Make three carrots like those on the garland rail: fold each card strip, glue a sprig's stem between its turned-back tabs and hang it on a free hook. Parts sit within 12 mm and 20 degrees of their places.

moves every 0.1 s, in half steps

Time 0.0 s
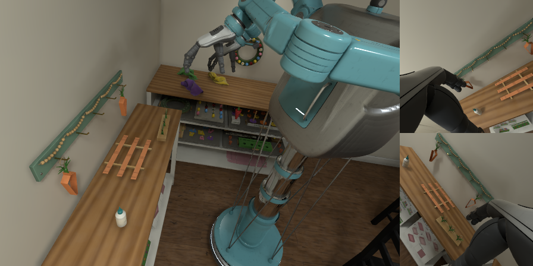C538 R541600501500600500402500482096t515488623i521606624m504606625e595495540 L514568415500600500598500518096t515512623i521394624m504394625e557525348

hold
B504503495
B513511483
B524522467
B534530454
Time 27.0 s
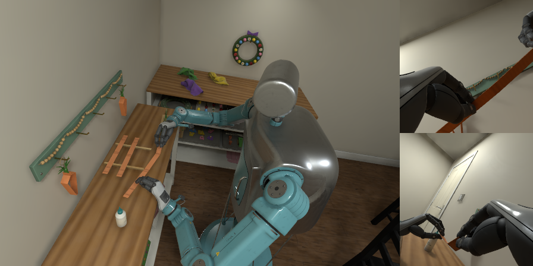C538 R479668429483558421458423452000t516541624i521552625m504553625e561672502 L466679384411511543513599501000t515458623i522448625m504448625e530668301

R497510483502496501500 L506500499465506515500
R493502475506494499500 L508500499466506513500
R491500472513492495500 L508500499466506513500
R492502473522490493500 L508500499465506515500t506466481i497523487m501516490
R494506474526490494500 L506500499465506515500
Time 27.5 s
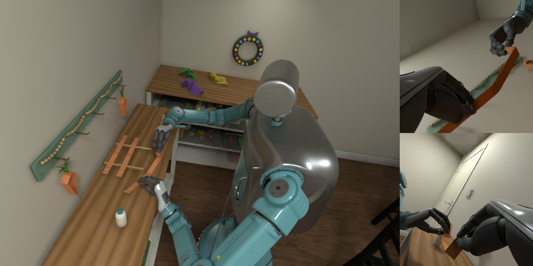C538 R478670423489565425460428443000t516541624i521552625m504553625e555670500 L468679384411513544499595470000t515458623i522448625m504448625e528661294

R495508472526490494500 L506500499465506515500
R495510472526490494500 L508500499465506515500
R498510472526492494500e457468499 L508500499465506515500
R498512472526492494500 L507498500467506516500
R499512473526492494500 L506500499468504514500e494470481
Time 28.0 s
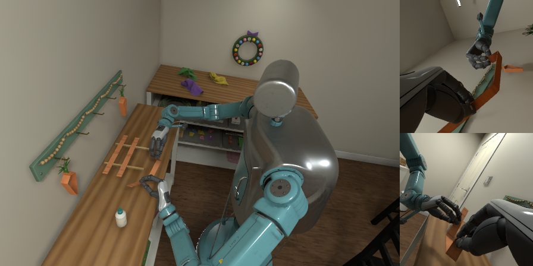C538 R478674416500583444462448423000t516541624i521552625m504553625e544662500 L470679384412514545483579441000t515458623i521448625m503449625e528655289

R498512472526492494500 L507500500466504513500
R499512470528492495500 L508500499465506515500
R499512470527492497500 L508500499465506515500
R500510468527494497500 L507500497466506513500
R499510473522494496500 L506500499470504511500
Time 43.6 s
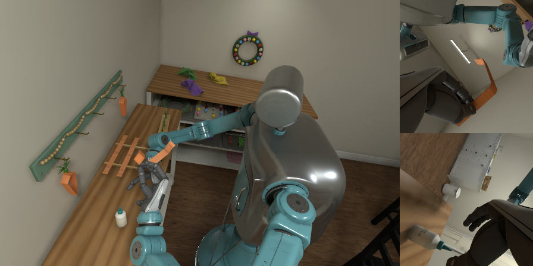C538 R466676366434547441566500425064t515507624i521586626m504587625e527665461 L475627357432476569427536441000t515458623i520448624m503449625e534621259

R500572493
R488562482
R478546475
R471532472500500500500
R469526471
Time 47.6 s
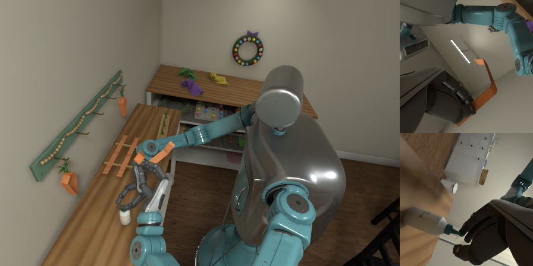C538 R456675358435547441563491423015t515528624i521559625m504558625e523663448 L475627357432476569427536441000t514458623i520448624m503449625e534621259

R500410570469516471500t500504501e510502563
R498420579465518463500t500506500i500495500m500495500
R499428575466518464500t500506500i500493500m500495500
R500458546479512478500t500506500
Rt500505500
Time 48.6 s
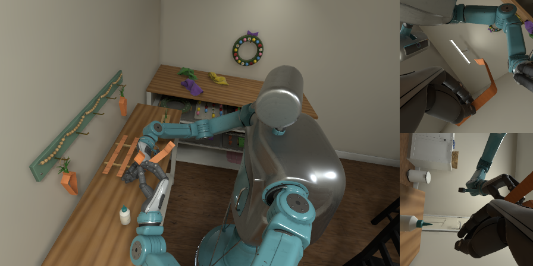C538 R457662372438548438549463421005t515536625i521557626m504557626e527665461 L475627357432476569427536441000t514458623i520448624m503449625e534621259

R518548485514492515500t500496500i500504500m500504500
R518552485514492515500t500496500i500504500m500505500
R519552484516492516500t500494500i500506500m500506500
R516552484516490516500t500497500i500503500m500503500
R517552483514490515500t500496500i500504500m500504500
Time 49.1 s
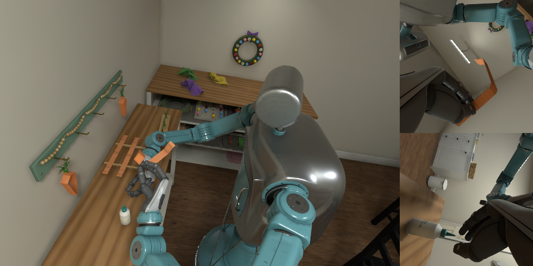C538 R461676369436548440559481422017t515531625i521563626m504563626e529668459 L475627357432476569427536441000t514458623i520448624m503449625e534621259

R518552485514492515500t500496500i500503500m500503500
R518552485516492516500t500495500i500505500m500505500
R516548487514492515500i500503500
R515546486514492512500t500492500i500508500m500508500
R511532491509494509500t500488500i500512500m500512500
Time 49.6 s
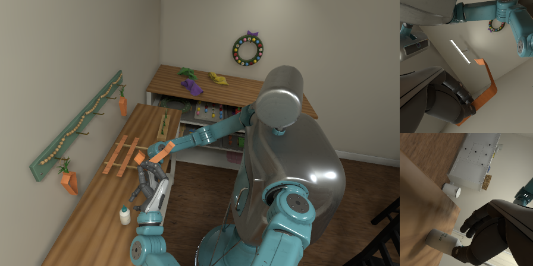C538 R465688365434547441566499425033t515523625i521571626m504571626e531671457 L475627357432476569427536441000t514458623i520448624m503449625e534621259

R505514496t500484500i500516500m500516500
R500502500502500501500t500486500i500513500m500513500
hold
hold
hold
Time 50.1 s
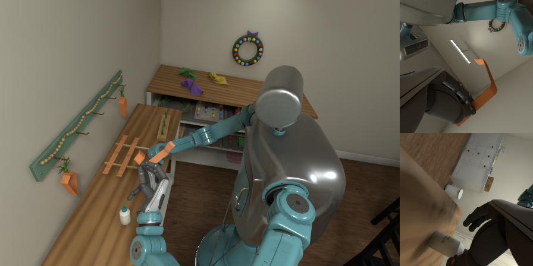C538 R466689365434547441567500425064t515507625i521586626m504586626e531671457 L475627357432476569427536441000t514458623i520448624m503449625e534621259

R490506490
R479514481
R472518473
R469520474
R471520475
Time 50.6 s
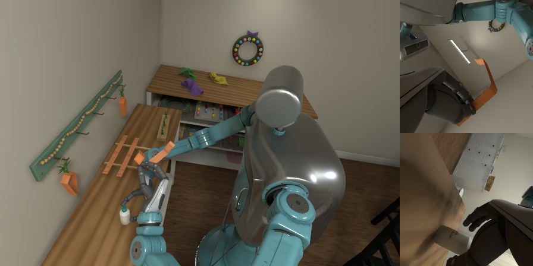C538 R460692360434547441567500426064t515507625i521586626m504586626e529670450 L475627357432476569427536441000t514458623i520448624m503449625e534621259

R476516478t500502500i500498500m500497500
R486508488t500504500i500496500m500495500
R495504497m500495500
Rt500503500i500496500m500495500
Rt500503500i500496500m500494500
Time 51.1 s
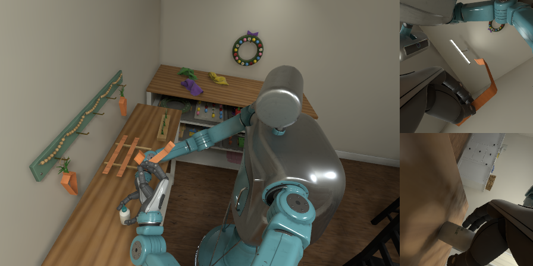C538 R457695357434547441567500425055t515511625i521582626m504580626e527669445 L475627357432476569427536441000t514458623i520448624m503449625e534621259

Rt500503500i500496500m500494500
Rt500504500i500495500m500494500
Ri500495500m500494500
Rt500504500i500494500m500494500
Rt500505500i500494500m500494500
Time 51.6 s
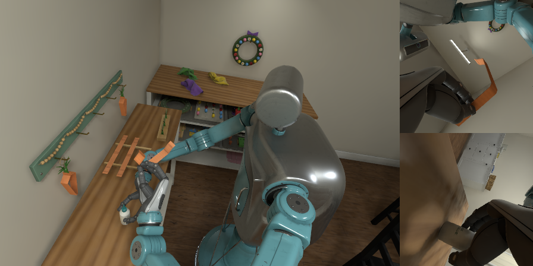C538 R457695357434547441567500425041t515516625i521574626m504570626e527669445 L475627357432476569427536441000t514458623i520448624m503449625e534621259

Ri500494500m500494500
Rt500505500i500494500m500494500
Rt500506500i500494500m500494500
Rt500506500i500493500m500494500
Rt500503499i500498499m500498499
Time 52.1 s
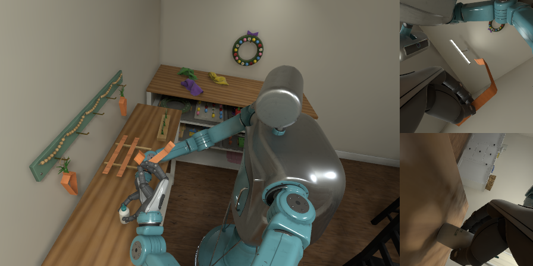C538 R457695357434547441567500425030t515520625i521566626m504564627e527669445 L475627357432476569427536441000t514458623i520448624m503449625e534621259

Rt500507498i500496498m500498498
Rt501511498i500495498m500497498
hold
hold
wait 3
R500494500
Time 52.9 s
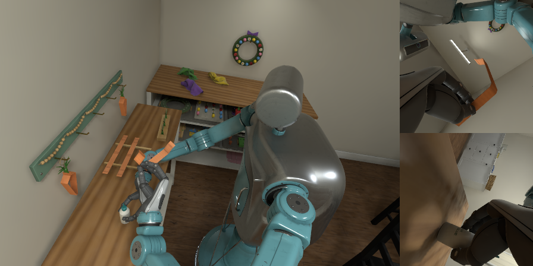C538 R457695357434547441567500425028t515522625i521566625m504564625e527669445 L475627357432476569427536441000t514458623i520448624m503449625e534621259

R504468501
R508436503498502499500e488484528
R510410514494504491500 Lt505467482
R507400529490508483500
R502406550484514474500
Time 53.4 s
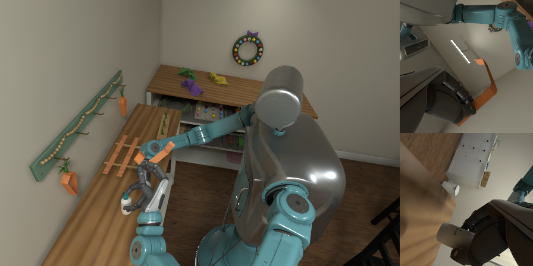C538 R459678360435549442564493423028t516522625i521567625m504564625e525665452 L475627357432476569427536441000t514458623i520448624m503449625e534621259

R495418567478520465500
R493430573474522457500
R492436570475522456500
R496440565475522456500
R496442561475522456500
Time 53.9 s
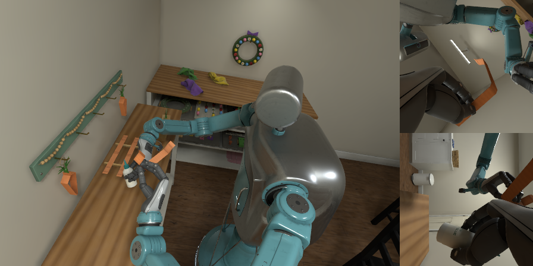C538 R458660378443559442539458418028t516522625i521567625m504564625e527663465 L475627357432476569427536441000t514458623i520448624m503449625e534621259

R497444557476520454500e507486542
R498446552477518452500e504480539
R501446544477516452500
R503448538478516451500
R504452532478514451500
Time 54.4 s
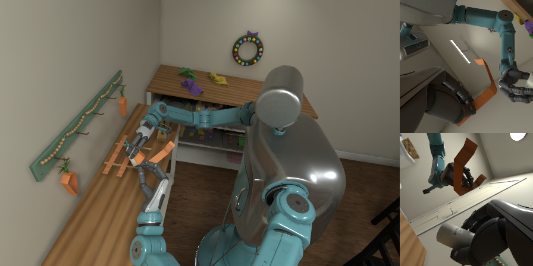C538 R458647389458566438506434425028t516522625i521567625m504563625e528659474 L475627357432476569427536441000t514458623i520448624m503449625e534621259

R507456529479514449500
R508458523479512449500t500508498i499494499m501497499
R511458515479512449500
R510462510479510449500
R514464505479508449500
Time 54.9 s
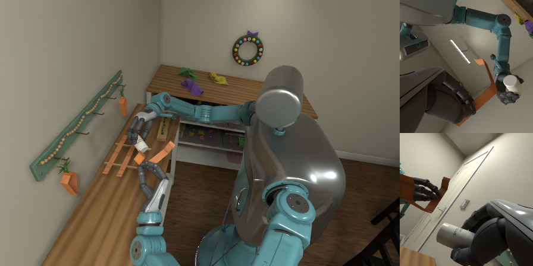C538 R461636395482568429466428440028t515521624i521566626m504563625e529654480 L475627357432476569427536441000t514458623i520448624m503449625e534621259

R516468499481506447500e500480517
R518470495481506447500
R519472491481504447500
R521472488481504447500
R521474488481504447500
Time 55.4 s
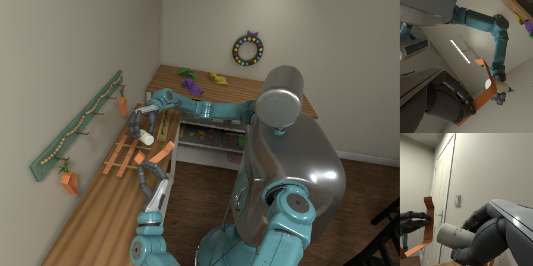C538 R467627393510555417429445456028t515521624i521566626m504563625e528650483 L475627357432476569427536441000t514458623i520448624m503449625e534621259

R521474488479504449500 L497500500
R521474488479504449500 L484504509501500498500
R521474488481504447500 L467508519501500496500
R521476488479504446500 L452512530502502494500
R522476489479504446500e502486514 L444512534500502493500
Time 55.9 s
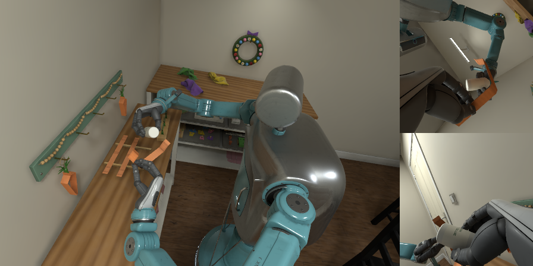C538 R473620390525533409410473465028t515521624i521566626m504563625e529648485 L470628359432477569428538442000t514458623i520448624m503449625e528621263

R524476487481502447500e501482516 L448512532500500493500
R524474487482502449500e502484514 L461510524
R521478488483504454500 L479506512501500498500
R516482491486504464500 L492502504501500498500
R511490495490502479500
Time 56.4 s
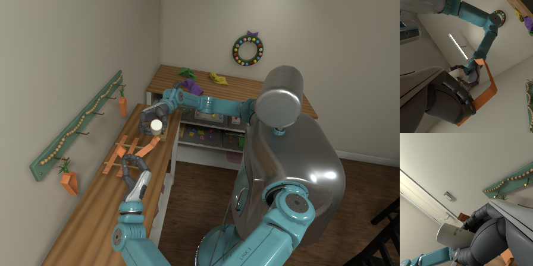C538 R479612386531503405405511470028t515521624i521566626m504563625e529644488 L460631366432479570429541443000t514458623i520448624m503449625e521623270

hold
hold
hold
R501514498
R504528498
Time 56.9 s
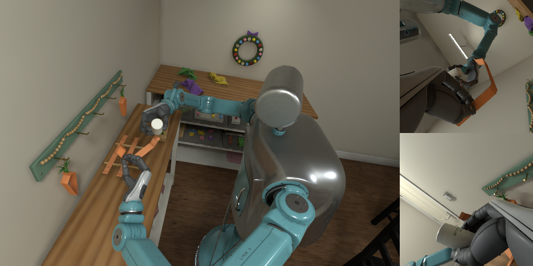C538 R480613386531500405406514470028t515521624i521566626m504563625e530645488 L460631366432479570429541443000t514458623i520448624m503449625e521623269

R504528501
R502520504
R499510504
hold
R496498502
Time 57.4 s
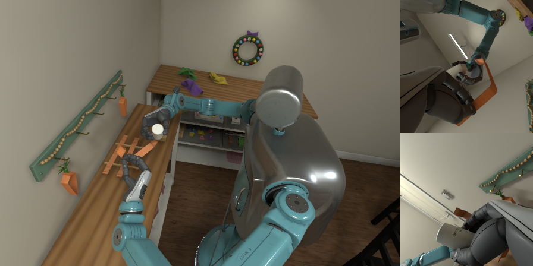C538 R480617387531500405406513470028t515521624i521566626m504563625e532648489 L460631366432479570429541443000t514458623i520448624m503449625e521623269

R495496504
R493496507
R493498507
R495500504
R498498499
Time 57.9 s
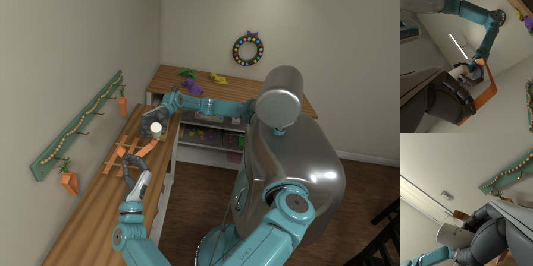C538 R479617388531500405406513470028t515521624i521566626m504563625e531648489 L460631366431479570429541443000t514458623i520448624m503449625e521623269

R501484488t502509499
R500470478 L500500500501500498500
R493468468496498502500 L498500499512502494500
R483476461491498506500 L498502499525506486500
R471478451487496508500 L499504502534508480500
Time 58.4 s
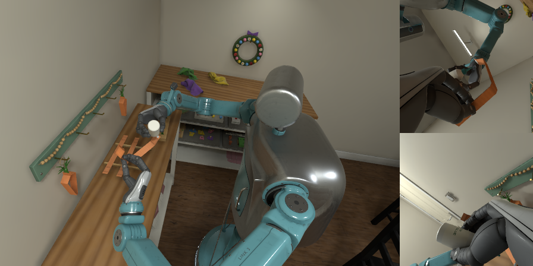C538 R477611382532498405406511468028t516522624i521566626m504563625e526646484 L460631365432477569430549448000t514458623i520448624m503449625e520625271

R464476440483494510500 L499504502539508476500
R459476433481494513500 L500504500543508474500
R459482430481496513500 L500506500544508472500
R459486430479496512500 L500504503544508472500
R459490430479496512500 L500504503543508474500
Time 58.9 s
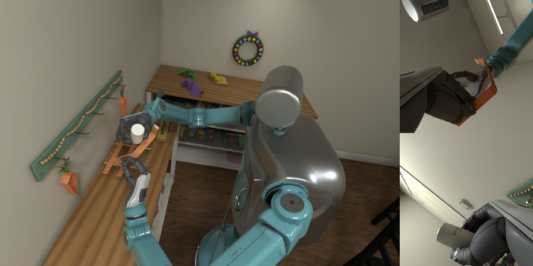C538 R467605365538487408407495463028t516522624i521566626m504563625e518651461 L460631366430469564443579477000t514458623i520448624m503449625e517636276

R458496431481496513500 L500504503544510475500
R459500433482496512500e489496397 L499504502543508474500
R465504442483496510500e491486418 L499504502538508478500
R475506456487498508500e494482439 L502502501530506482500
R484516477494500505500e499490470 L502502501517502490500
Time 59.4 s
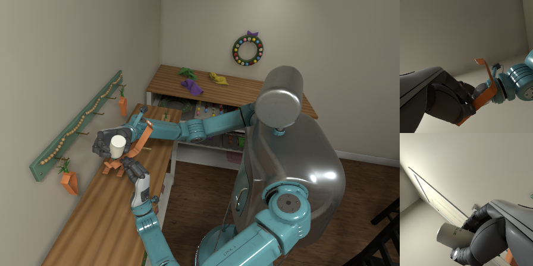C538 R458605349544477413410480460028t516522624i521566626m504563625e515650437 L460632366427462558461591511000t514458623i520448624m503449625e516646283

R492524494e501498496
R493528503e500504507 L499500502
R494522505e500504507
Re499500504
R499502502t500509498i500494498
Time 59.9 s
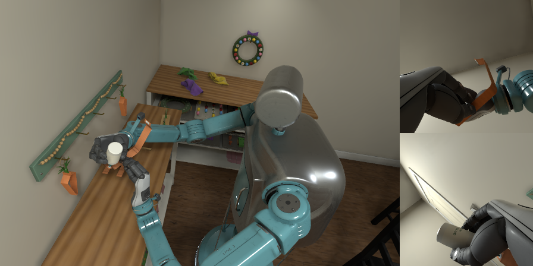C538 R456610349544476413410479461028t516522624i521566626m504563625e515650436 L459632366427462556462592513000t514458623i520448624m503449625e516646284

R496498502
R492496504e495492504
R492496504e493488507
R491498506e494488505
Re498492503
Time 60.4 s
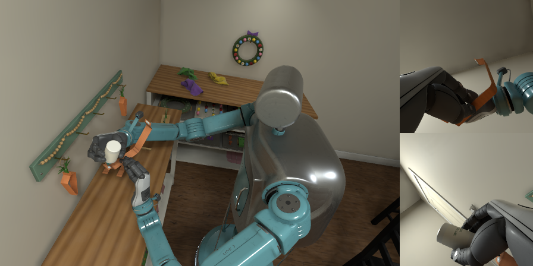C538 R455610350543476413410479461028t515521624i521566625m504563625e514648437 L459632366427462557462592513000t514458623i520448624m503449625e516646284

R500498500
R508484496
R512468494e492482514
R509472494e492482514
Re495492507
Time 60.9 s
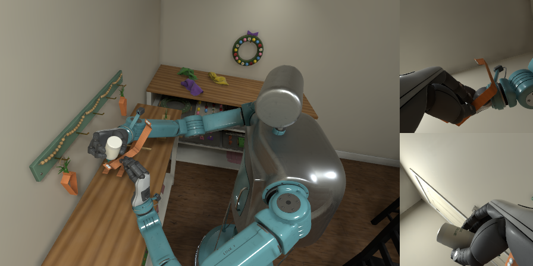C538 R456605349544477413410479461028t515521624i521566625m504563625e513645439 L460632366427462557462592513000t514458623i520448624m503449625e516646284

hold
hold
hold
hold
R494508508504500515500e497490500 L527484489
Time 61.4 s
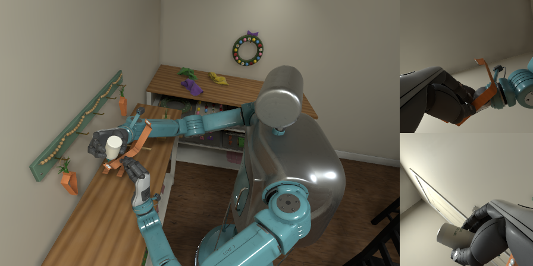C538 R456605349543476413410479461028t515521624i521566625m504563625e513645439 L460632366427462557462592513000t514458623i520448624m503449625e516646284

R490518518508502530500e491480503 L551466479
R488522524513502544500e491472506 L563458473
R484526526516504547500e489468502 L556462476e525474457
R483528527516504550500e488466499 L535478485
R483528527517504553500e491466499 L513492495
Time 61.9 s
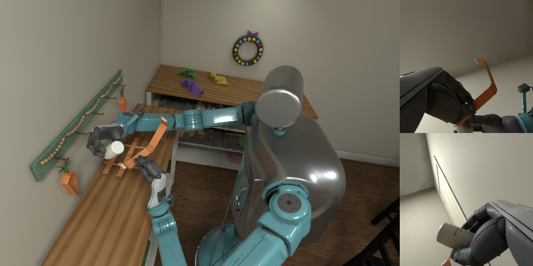C538 R452613356545506411424450459028t515521624i521566625m504563625e511638440 L472624361427462556463592513000t514458623i520448624m503449625e522641273

R485528529517504553500e488464496
R486528527517504553500e492464497
R486526527517504553500e494464498
R486528527517504553500e494470498
R486530527517504553500
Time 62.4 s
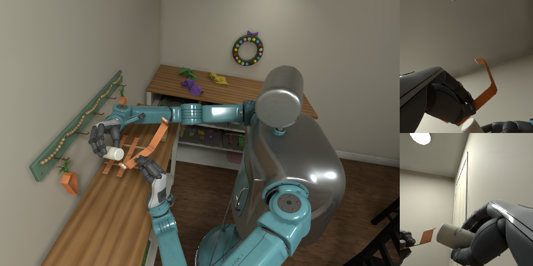C538 R448621363530538413453426452028t515521624i521566625m504563625e509630440 L472624361427462557462592513000t514458623i520448624m503449625e522641273

R489530526518504551500
R489528526518504551500
R489530526517502553500t502509499
R491534520517502553500
R494538515518500551500
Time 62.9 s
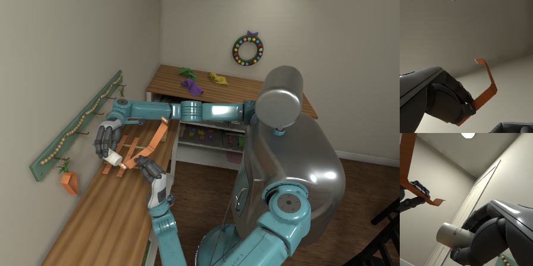C538 R444630369504560420489421440028t516521624i521566625m504563625e509628442 L472624361427462557462592513000t514458623i520448624m503449625e522641273

R497542508518500551500
R500544503518498551500
R503550495518496551500
R507554490518496551500
R511558481518494551500
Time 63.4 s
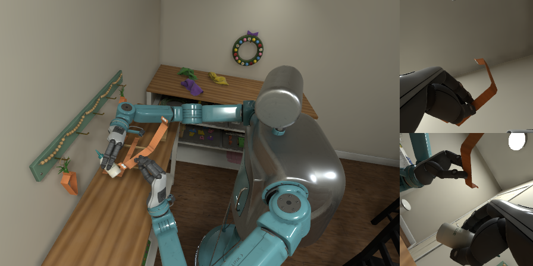C538 R444644369476567430525435429028t516521625i521566625m504563625e510634447 L472624361427462557462592513000t514458623i520448624m503449625e522641273

R513562475519494550500e508526513
R516566467520492548500
R519568462522490549500
R525574454522488549500 Lt503467482i499524486
R527576448523488548500
